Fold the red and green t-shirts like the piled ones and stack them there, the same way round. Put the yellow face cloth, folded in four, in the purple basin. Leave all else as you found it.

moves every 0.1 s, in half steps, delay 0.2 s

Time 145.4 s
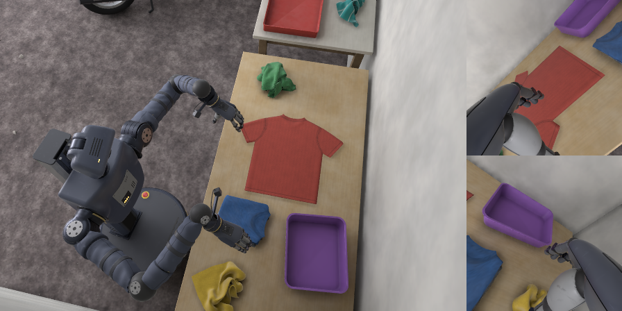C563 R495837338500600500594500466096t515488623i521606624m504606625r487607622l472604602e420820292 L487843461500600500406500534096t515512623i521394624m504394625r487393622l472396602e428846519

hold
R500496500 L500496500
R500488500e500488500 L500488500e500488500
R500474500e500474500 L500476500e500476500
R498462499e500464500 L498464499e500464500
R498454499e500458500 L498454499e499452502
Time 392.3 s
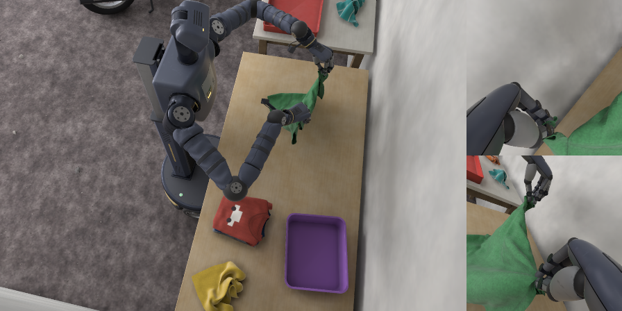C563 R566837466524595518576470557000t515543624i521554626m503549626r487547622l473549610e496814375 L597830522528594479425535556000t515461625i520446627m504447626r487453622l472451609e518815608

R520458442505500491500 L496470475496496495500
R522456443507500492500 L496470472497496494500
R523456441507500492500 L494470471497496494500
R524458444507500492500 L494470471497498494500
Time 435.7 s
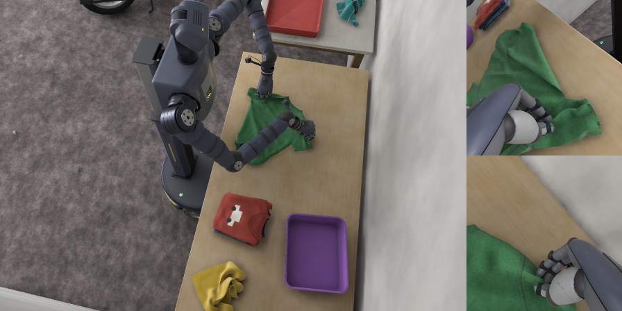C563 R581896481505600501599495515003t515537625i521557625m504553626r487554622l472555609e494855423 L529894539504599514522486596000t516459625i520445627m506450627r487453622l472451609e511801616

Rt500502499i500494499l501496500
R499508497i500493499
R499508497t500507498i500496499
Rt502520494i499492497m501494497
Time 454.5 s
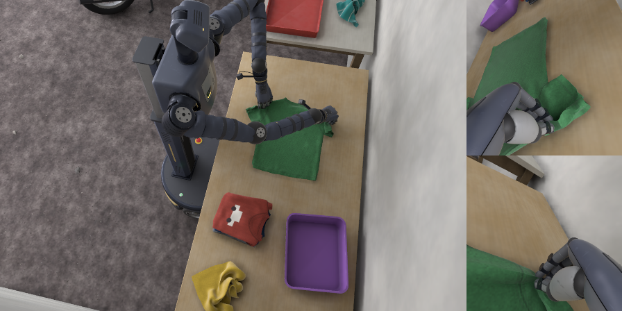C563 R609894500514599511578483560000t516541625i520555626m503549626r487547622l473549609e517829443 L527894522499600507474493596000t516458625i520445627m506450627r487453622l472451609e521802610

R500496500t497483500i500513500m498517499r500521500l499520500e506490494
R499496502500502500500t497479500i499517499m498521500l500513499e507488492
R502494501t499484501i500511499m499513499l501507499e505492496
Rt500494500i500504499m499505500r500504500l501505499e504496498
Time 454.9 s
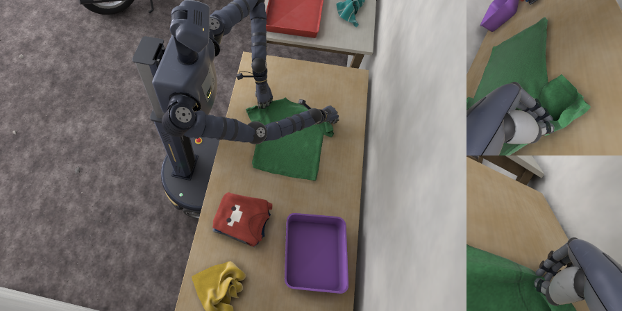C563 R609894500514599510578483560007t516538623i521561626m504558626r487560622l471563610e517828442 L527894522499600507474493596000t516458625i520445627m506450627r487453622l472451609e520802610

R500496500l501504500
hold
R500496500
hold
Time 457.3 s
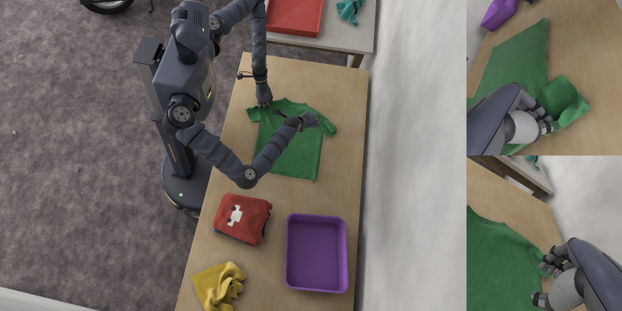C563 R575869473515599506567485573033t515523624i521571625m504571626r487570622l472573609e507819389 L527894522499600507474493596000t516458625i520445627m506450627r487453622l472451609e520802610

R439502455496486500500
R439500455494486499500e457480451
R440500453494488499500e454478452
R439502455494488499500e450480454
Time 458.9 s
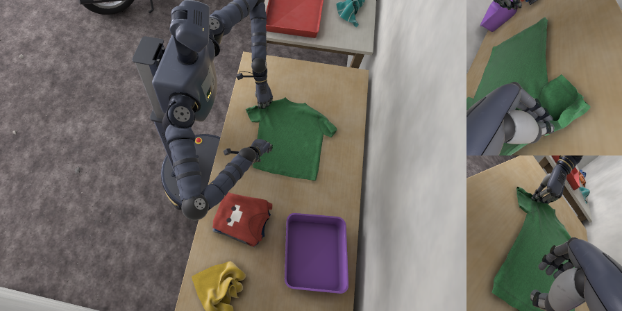C563 R523875440525597499528494596033t515523624i521571625m504571626r487570622l472573609e462806356 L527894522499600507474493596000t516458625i520445627m506450627r487453622l472451609e521802610

R488512497
R498502499500498500500
R500500500
hold
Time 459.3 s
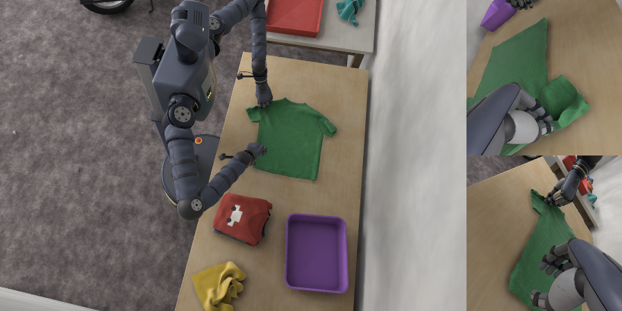C563 R519879439526596498523496597033t515523624i521571625m504571626r487570622l472573609e458807356 L527894522499600507474493596000t516458625i520445627m506450627r487453622l472451609e521802610

hold
R501504503
R501510505501500503500
R500518507501500505500
R499524509501500505500
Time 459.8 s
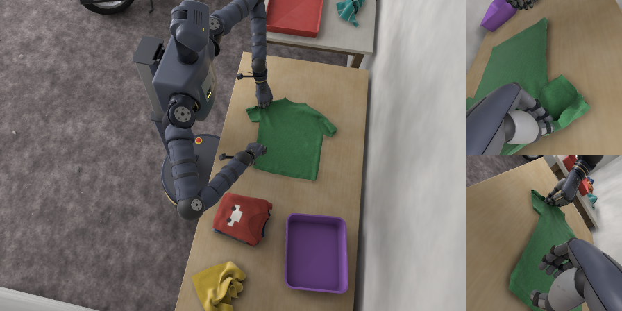C563 R519879439526596498522496597033t515523624i521571625m504571626r487570622l472573609e458807356 L527894522499600507474493596000t516458625i520445627m506450627r487453622l472451609e520802610

R501530510
R499534509500500504500
R499536509
R500536504501502503500
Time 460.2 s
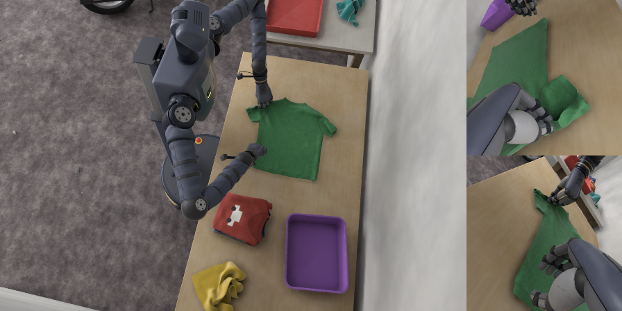C563 R519883440523597499522496597033t515523624i521571625m504571626r487570622l472573609e461810357 L527894522499600507474493596000t516458625i520445627m506450627r487453622l472451609e520802610

R501532503e510512506
R500528500e508506502
R500520500
R499514502
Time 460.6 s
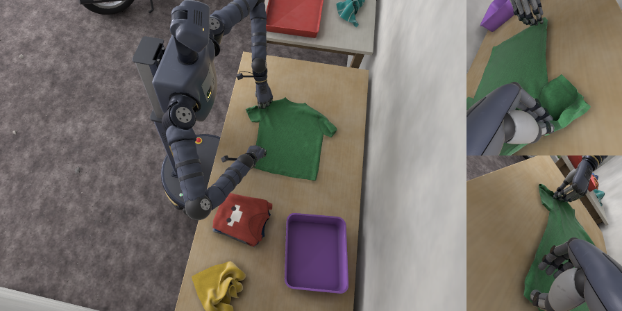C563 R519891442521598499523496597033t515523624i521571625m504571626r487570622l472573609e464813359 L527894522499600507474493596000t516458625i520445627m506450627r487453622l472451609e520802610

R500508500
hold
hold
hold
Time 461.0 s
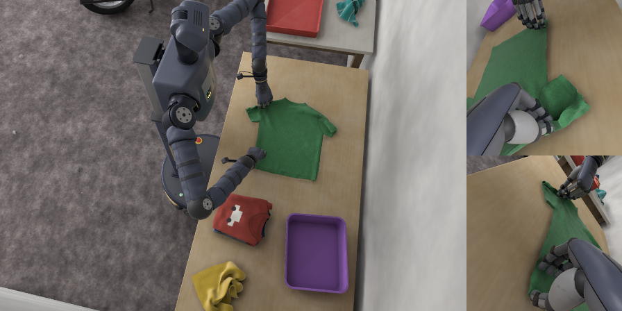C563 R519895442521598499523496597033t515523624i521571625m504571626r487570622l472573609e465815359 L527894522499600507474493596000t516458625i520445627m506450627r487453622l472451609e520802610

R500500500
R500502500
R500504500
R502506501
hold
Rt500501500
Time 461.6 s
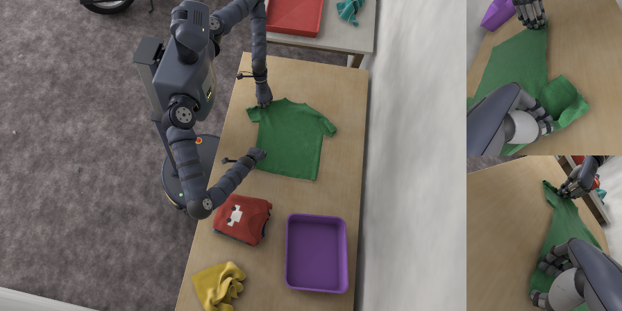C563 R519896442521598499523496597033t515523624i521571625m504571626r487570622l472573609e465815359 L527894522499600507474493596000t516458625i520445627m506450627r487453622l472451609e520802610

hold
R501504498
hold
hold
R500504500i500500501
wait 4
Rt500504501i500494500m500495500r500495500l500496500
R500506500t500505500i500493500r500494500l500495500
R502506501t500505500m500494500r500494500l500495500
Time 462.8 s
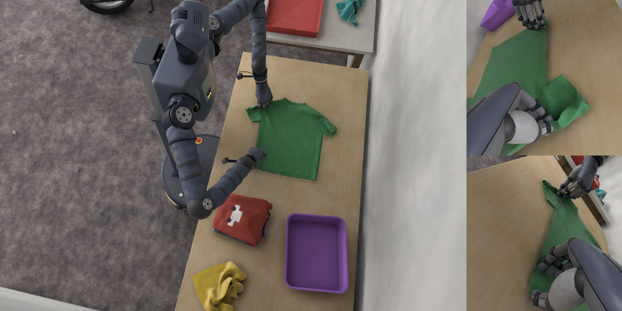C563 R519896442521598499523496597032t515523624i521570626m504571626r487570622l472573609e465815359 L527894522499600507474493596000t516458625i520445627m506450627r487453622l472451609e520802610

R501504503t501506500i500492500m500494500r500494499l500495500
Ri500492500m500494500r500494500l500494500
R499506502t500505500i500492499m500494500r500494500l500494500
R501508503t500506500i500491499m500494500r500495500l500494500
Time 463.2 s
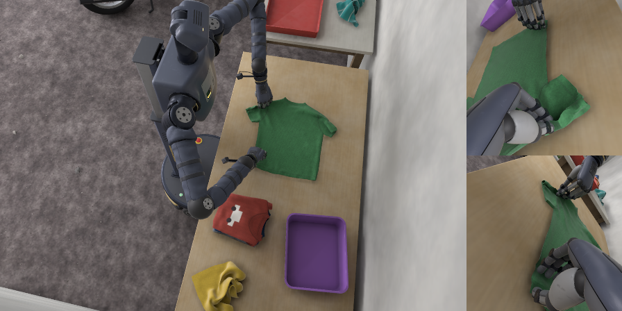C563 R519896443521598499523495597021t515528625i521564626m504564626r487563622l472567609e465815360 L527894522499600507474493596000t516458625i520445627m506450627r487453622l472451609e520802610

Rt500506500i500492499m500494500r500494500l500494500
R500506500t500506499i500493499m500494499r500494500l500494500
R500506500t500507499i500499499m501494499r500494500l501494500
R499506502m501494499r501494500l501494500
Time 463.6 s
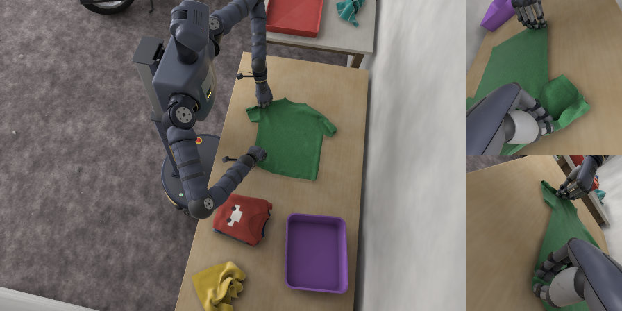C563 R519896444522598500523495597007t515534625i521555626m503556626r487556622l472559609e466816360 L527894522499600507474493596000t516458625i520445627m506450627r487453622l472451609e520802610

Rt500506500m500495500r501495500l500494500
Rm500495500l500495500
R500506500t501510497i500495499m500498499
Rt503524490i499487496m501493496
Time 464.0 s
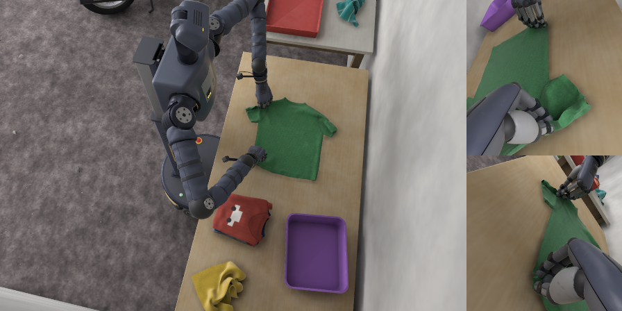C563 R520896444521598499523496597000t514537625i521554625m504551626r488549622l472552610e466816360 L527894522499600507474493596000t516458625i520445627m506450627r487453622l472451609e520802610

Rt505535482i499481492m501490494
R498506499t505538481i498480491m501488494
hold
Rt506537481i501480491
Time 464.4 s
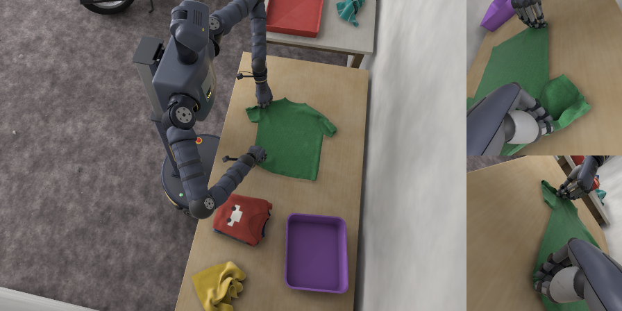C563 R520896444521598499523496597000t514538625i521553626m504551626r488547622l472549610e466816360 L527894522499600507474493596000t516458625i520445627m506450627r487453622l472451609e520802610

Rt505538480
Ri497480491m501487493
hold
hold
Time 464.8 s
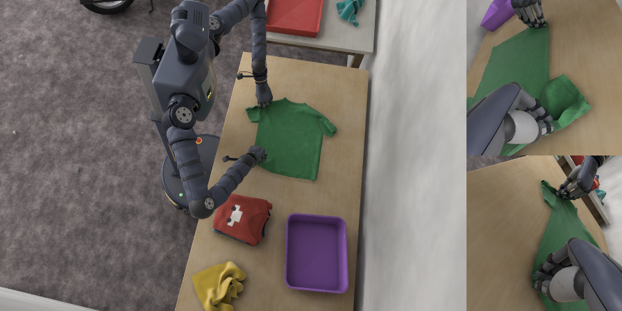C563 R520896444522598499523496597000t515539625i521553626m504551627r488547622l472549610e466816360 L527894522499600507474493596000t516458625i520445627m506450627r487453622l472451609e520802610

hold
R498504499 L503498499498498503500
R499502497500500504500 L504494500497494505500
R501498498501498505500 L506490501497492510500
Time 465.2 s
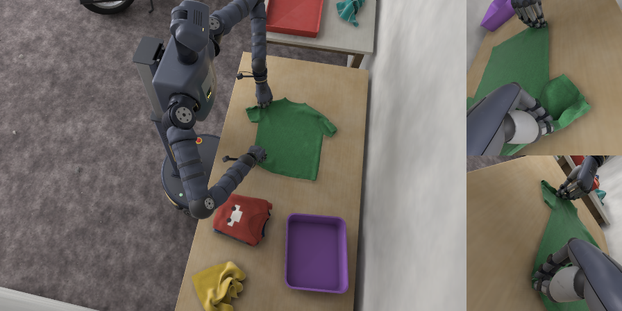C563 R520896444522598499523496597000t515539625i521552626m507551627r488547622l472549610e466816360 L527894522499600507474493596000t516458625i520445627m506450627r487453622l472451609e520802610

R503494499500498507500 L507488500496490511500
R503490499502500508500 L508486498495486513500e489496510
R503488499502500508500 L507482500491486516500e484496511
R503486499501500510500 L508482502491486516500
